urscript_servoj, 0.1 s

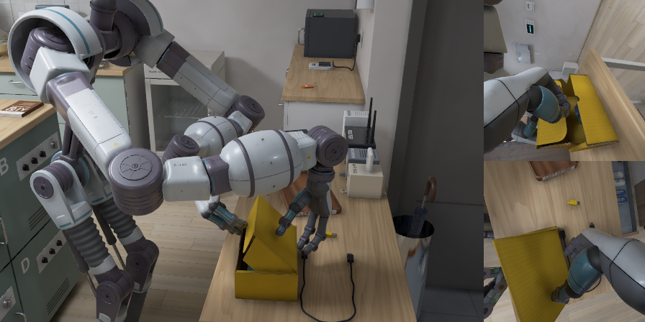R joints 77 33 -60 80 61 -103 -17, 718 -240 117, -39 -57 -72, 40 60 -69, 94, tips 21 0 153, 30 113 155, 6 115 154. L joints 70 12 -89 113 -6 -77 18, 569 -241 122, 72 18 -67, -35 93 -12, 0, tips 20 -51 152, 30 -64 155, 6 -61 153. Torso joints 516. Base. Camera 931 -1297 820, -29 86 -42, 95 31 0
servoj([1.3438, 0.5759, -1.0516, 1.3955, 1.0635, -1.7902, -0.3033]) # right
rq_move(54) # right
set_thumb([0.021, 0.000, 0.153]) # right
set_index([0.030, 0.113, 0.155]) # right
set_middle([0.006, 0.115, 0.154]) # right
servoj([1.2206, 0.2024, -1.5539, 1.9728, -0.1124, -1.3403, 0.3113]) # left
rq_move(255) # left
set_thumb([0.020, -0.051, 0.152]) # left
set_index([0.030, -0.064, 0.155]) # left
set_middle([0.006, -0.061, 0.153]) # left
set_torso([0.516])
set_base([0.000, 0.000, 0.0000])

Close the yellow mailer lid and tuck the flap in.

servoj([1.3068, 0.6096, -1.0059, 1.4296, 1.0890, -1.7376, -0.2658]) # right
set_index([0.030, 0.114, 0.154]) # right
set_middle([0.006, 0.116, 0.154]) # right
servoj([1.2434, 0.2275, -1.4637, 1.9529, 0.1873, -1.2653, 0.2761]) # left
set_thumb([0.022, -0.059, 0.149]) # left
set_index([0.030, -0.057, 0.152]) # left
set_middle([0.006, -0.060, 0.153]) # left
set_base([0.000, 0.000, 0.0001])
